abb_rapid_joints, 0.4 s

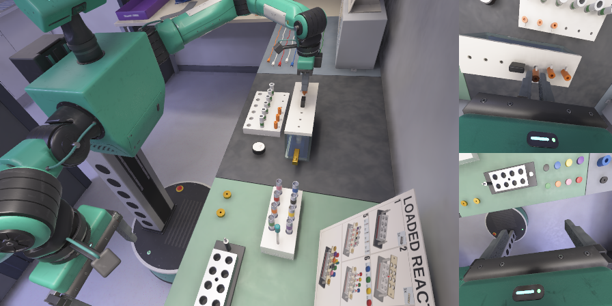R joints 11 95 18 119 -71 112 -147, 382 -480 321, 0 0 -100, 0 -100 0, 110. L joints 101 44 -96 92 -82 91 47, 633 250 199, 0 0 -100, 2 100 0, 14. Torso joints 630. Base. Camera 680 -546 748, -30 61 -74, 95 28 -15
T_ROB_R: MoveAbsJ [10.5,95.4,18.0,118.6,-70.5,111.8,-147.2], vmax, fine, tool0;
T_ROB_R: g_MoveTo 110.0;
T_ROB_L: MoveAbsJ [101.3,43.9,-96.1,92.1,-81.8,91.4,46.8], vmax, fine, tool0;
T_ROB_L: g_MoveTo 13.7;
Set_torso [630.0];
Set_base [0.0,0.0,0.0];

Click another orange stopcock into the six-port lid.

T_ROB_L: MoveAbsJ [101.2,43.7,-96.1,91.9,-81.9,91.3,47.3], vmax, fine, tool0;
T_ROB_L: g_MoveTo 0.0;
